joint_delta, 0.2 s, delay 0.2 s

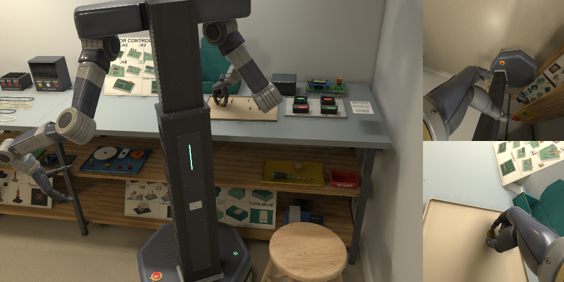R joints -41 -38 56 118 55 -65 -43, 308 -272 819, 0 0 -100, 85 53 0, 12, tips 15 28 124, 15 67 125, 6 43 74, -10 40 66, -21 39 59. L joints -36 -52 76 69 67 -100 56, 25 426 748, 26 -89 -38, 48 -23 85, 96, tips 15 12 123, 21 -106 124, 4 -106 125, -13 -107 122, -28 -104 102. Torso joints 600. Base. Camera -1228 220 1545, 83 -24 -50, -30 -95 -6

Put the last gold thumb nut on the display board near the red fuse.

R498502501498499500500499t500501500i500498500m500500501r500500501l500500500 B500500500
